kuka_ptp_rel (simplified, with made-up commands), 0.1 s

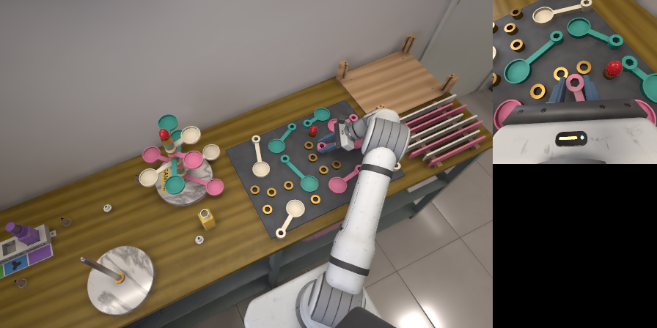R joints 46 62 79 47 66 41, 573 -315 55, 32 63 -71, 89 -45 0, 33. Torso joints 611. Base. Camera 33 199 1193, 46 -17 -87, -42 -91 -5

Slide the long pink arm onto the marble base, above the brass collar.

PTP_REL {A1 -1.35, A2 -2.14, A3 2.56, A4 -0.31, A5 0.09, A6 -0.69}
GRIP(28.3)
